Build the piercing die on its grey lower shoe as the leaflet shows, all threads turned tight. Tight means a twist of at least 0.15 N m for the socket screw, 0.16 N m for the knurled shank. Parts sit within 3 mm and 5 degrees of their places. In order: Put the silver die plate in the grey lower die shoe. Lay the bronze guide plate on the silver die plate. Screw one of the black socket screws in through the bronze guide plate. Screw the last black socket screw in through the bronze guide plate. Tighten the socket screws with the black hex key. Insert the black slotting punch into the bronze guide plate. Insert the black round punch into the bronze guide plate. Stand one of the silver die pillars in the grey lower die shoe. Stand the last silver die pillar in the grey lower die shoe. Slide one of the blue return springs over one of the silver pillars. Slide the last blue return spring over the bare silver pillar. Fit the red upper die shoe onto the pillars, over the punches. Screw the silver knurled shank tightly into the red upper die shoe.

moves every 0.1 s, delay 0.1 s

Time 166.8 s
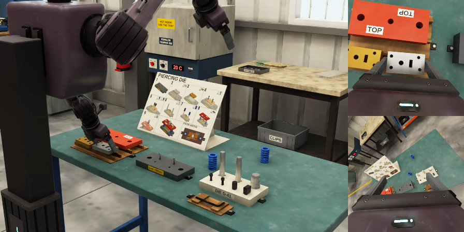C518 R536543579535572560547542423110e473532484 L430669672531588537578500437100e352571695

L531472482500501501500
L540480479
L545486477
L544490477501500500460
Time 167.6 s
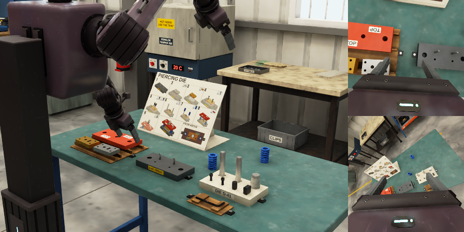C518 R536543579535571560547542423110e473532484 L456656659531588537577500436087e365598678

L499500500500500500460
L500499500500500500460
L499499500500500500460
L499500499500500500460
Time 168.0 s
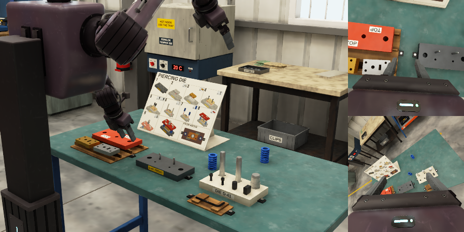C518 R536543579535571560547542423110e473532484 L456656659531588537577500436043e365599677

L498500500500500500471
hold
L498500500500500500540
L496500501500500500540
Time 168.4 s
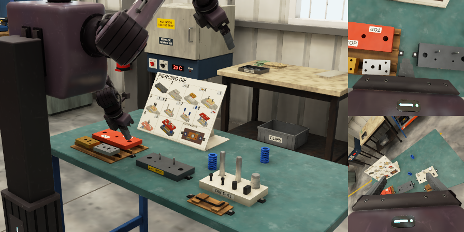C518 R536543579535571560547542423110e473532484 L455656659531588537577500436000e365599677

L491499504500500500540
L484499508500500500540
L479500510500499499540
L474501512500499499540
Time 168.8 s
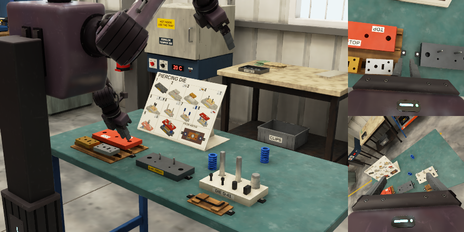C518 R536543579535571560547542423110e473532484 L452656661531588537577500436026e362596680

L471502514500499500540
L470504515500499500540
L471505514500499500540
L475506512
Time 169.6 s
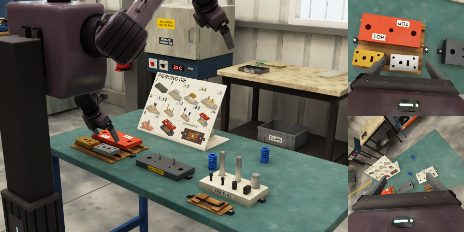C518 R536543579535571560547542423110e473532484 L432660671530588538578500438110e349571694

hold
hold
hold
L499507500500499499500
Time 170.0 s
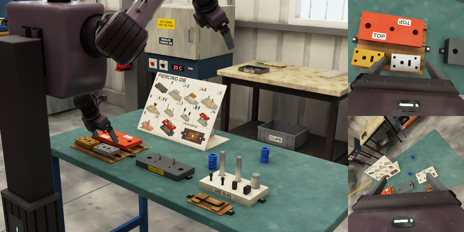C518 R536543579535571560547542423110e473532484 L431662672530588538578500438110e349570695

L499514500
L500517500
L500518499
L499517500
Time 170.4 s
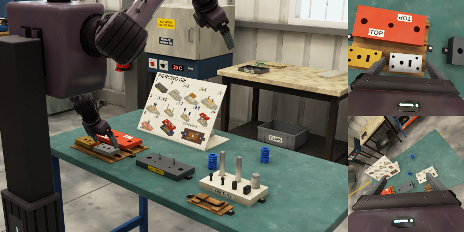C518 R536543579535571560547542423110e473532484 L431668672530587538579499438110e352571695

L499514500
L499508499
hold
hold
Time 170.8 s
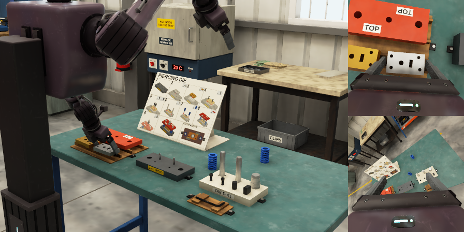C518 R536543579535571560547542423110e473532484 L431673671530587538579499438110e355573695

hold
L499499500500500500460
L499499500500500500460
L498499500500500500460
L498500500500500500460
L498500500500500500490
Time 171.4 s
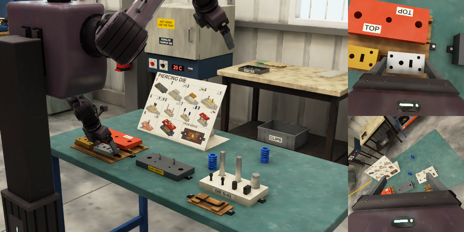C518 R536543579535571560547542423110e473532484 L431673672530587538579499438100e355573695

L499500500500500500490
L499493499500500500490
L501480499
L511471494
L523469486
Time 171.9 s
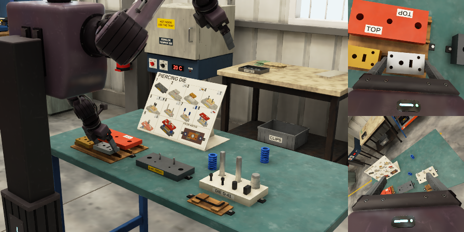C518 R536543579535571560547542423110e473532484 L431670672530588538579500438100e353573695

L532470481501501500500
L541476478501502500500
L549483474
L554487472
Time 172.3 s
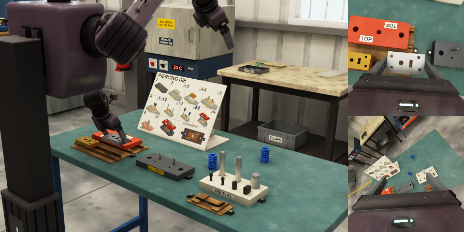C518 R536543579535571560547542423110e473532484 L445658664530588538577500437100e357588686

L555491471500501499500
L555494471
L556495470501502499500
L555501471
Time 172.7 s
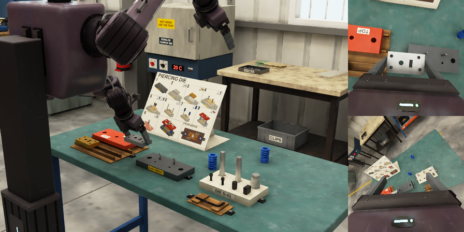C518 R536543579535571560547542423110e473532484 L469656652530588537577500436100e376606668

L552508472500502499500
L537514479
L519518489
L506513497
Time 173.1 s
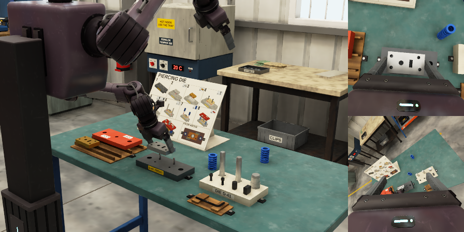C518 R536543579535572560547542423110e473532484 L491660641531588537576501435100e400603664

hold
L499498501
hold
hold
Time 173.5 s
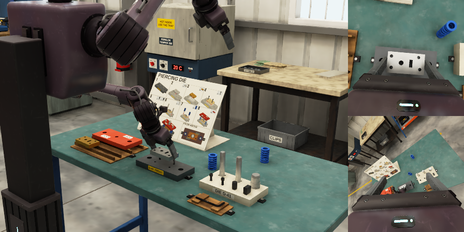C518 R536543579535571560547542423110e473532484 L492664640532588536575500434100e402601665

L500498499
hold
L499500499
L498502500
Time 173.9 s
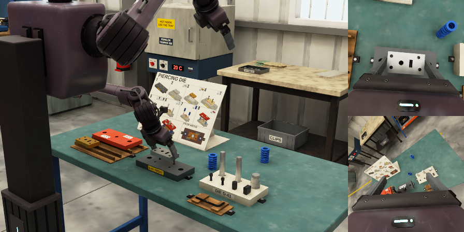C518 R536543579535571560547542423110e473532484 L493664640532588537575500434100e403601665

L498503500
L498503500
L499502499
L499503500
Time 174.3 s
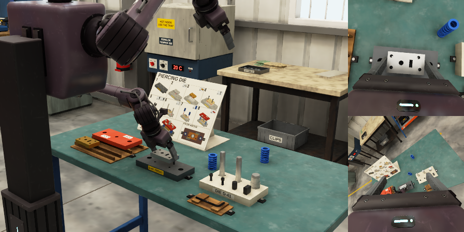C518 R536543579535571560547542423110e473532484 L493667640532587537575500434100e404600665

L499503500
L498503500
L498503500
L498503500
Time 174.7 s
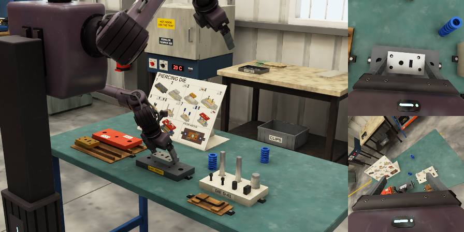C518 R536543579535571560547542423110e473532484 L493669640532588537575500434100e404600666

L499502500
L499502500
L499503500
L499503500
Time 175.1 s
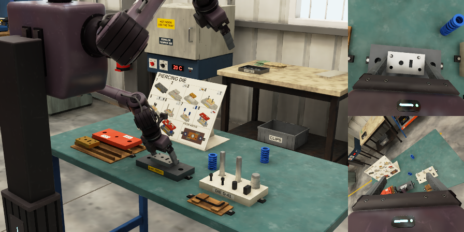C518 R536543579535571560547542423110e473532484 L493671640532587537575500434100e405599666

L499501500
hold
hold
L499500500500500500510
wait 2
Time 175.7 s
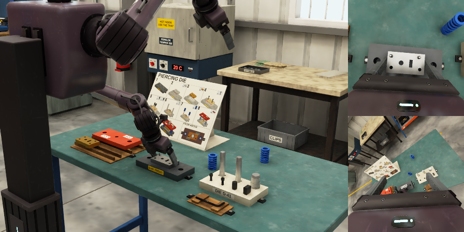C518 R536543579535571560547542423110e473532484 L493672640532588536576500435100e405599666

hold
hold
hold
L497496500
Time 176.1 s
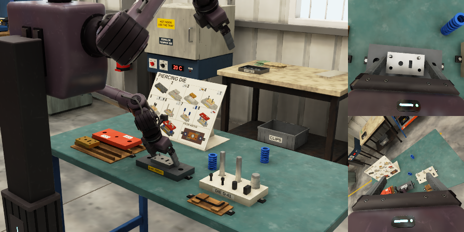C518 R536543579535571560547542423110e473532484 L493672640532588536576500434110e405599666

L497485500
L496475501
L492469503
L483468509
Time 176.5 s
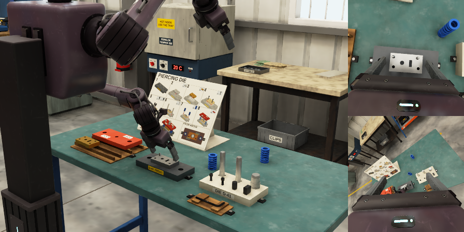C518 R536543579535571560547542423110e473532484 L492665640532588536575500434110e403600666

L467473520501500500500
L454481529
L447490533501500499500
L446496533
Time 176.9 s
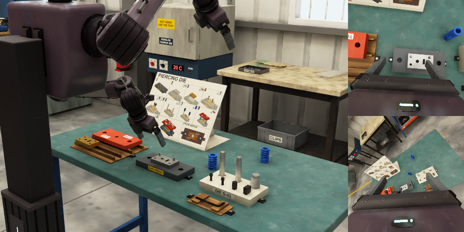C518 R536543579535571561547542423110e473532484 L477654650532587537575500434110e387606666

L447500532501501500500
L447502532
L447502532501501500500
L447502532
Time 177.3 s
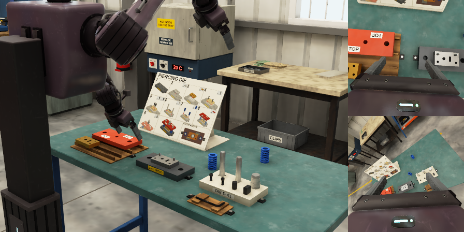C518 R536543579535571560547542423110e473532484 L454654664534586538574500433110e365596681

L446502532
L446502531500501500500
L446503532500501499500
L447504532
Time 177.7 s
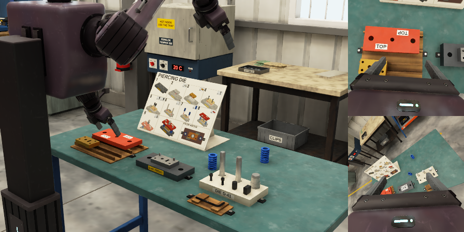C518 R536543579535571560547542423110e473532484 L431655678534586537573500432110e344568693

L448507531501500499500
L455511527
L468514520
L482513512
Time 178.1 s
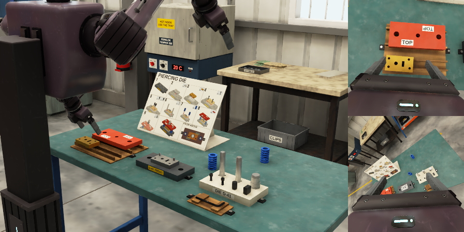C518 R535543579535571560547542423110e473532484 L410659690535586538573500432110e325553686

L492508504
hold
hold
hold
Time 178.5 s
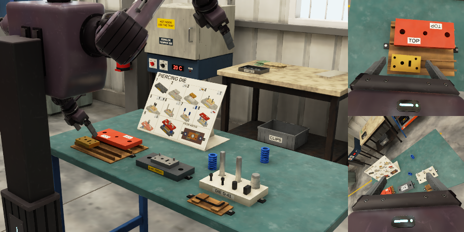C518 R536543579535572560547542423110e473531484 L407662693535586538573500432110e323553685

L500507499
L501514499500501500500
L501517499
L499518499
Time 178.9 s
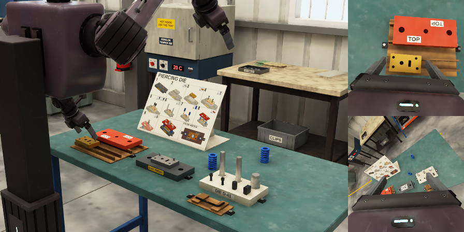C518 R536543579535571560547542423110e473532484 L407666692535586538573500431110e325555686

L499516499
L499514498
hold
L499502499
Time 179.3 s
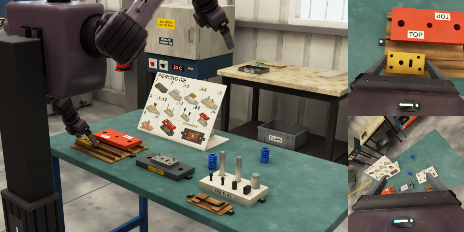C518 R536543579535571560547542423110e473532484 L407673692535586537573500431110e329560687

hold
hold
L500499500500500500460
L500499500500500500460
L500499499500500500460
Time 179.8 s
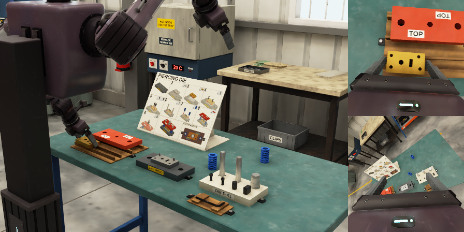C518 R536543579535571560547542423110e473532484 L407673692535586537573500431110e329560687

hold
L499499499500500500460
L499499499500500500490
L499498499500500500490
L500488499500500500490
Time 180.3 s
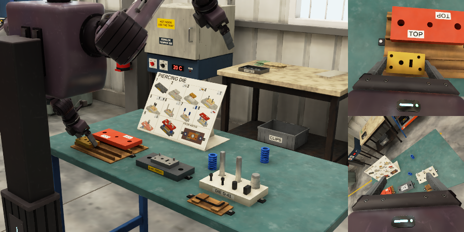C518 R536543579535571560547542423110e473532484 L407673692535586537573500431100e329560687

L503475497
L517466490501499499500
L530463480
L541470473
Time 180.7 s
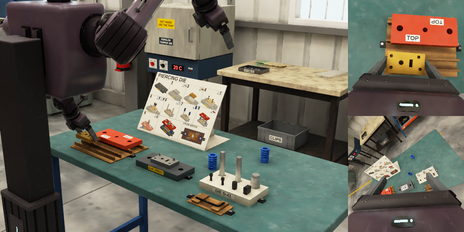C518 R535543579535571560547542423110e473532484 L410665690535586538573500432100e327556687

L548480471e536522517
L550488469
L550492469500499499500
L548495467
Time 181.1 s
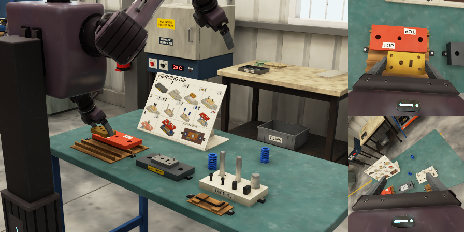C518 R536543579535572560547542422110e473531484 L430656678535586538573501432100e340565693

L549494467
L548494468
L548494468
L549494468500499499500
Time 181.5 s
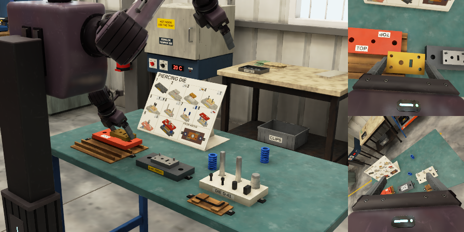C518 R536543579535572560547542422110e473532484 L452655665534586538574500433100e360589686

L549495469
L549497469
L548500469500500499500
L546506469
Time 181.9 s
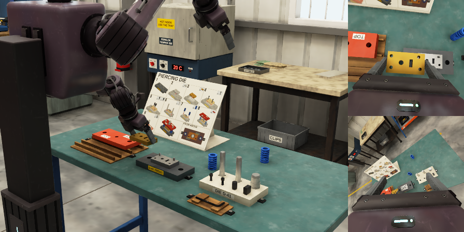C518 R536543579535571560547542423110e473532484 L474654651534586539575500434100e381604671

L541513472501500499500
L526518482
L511518493500500499500
L501511499
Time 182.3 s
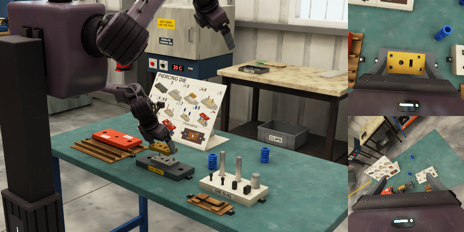C518 R536543579535572560547542423110e473532484 L492661640534586539576501434100e401601665

L498502501
hold
hold
hold
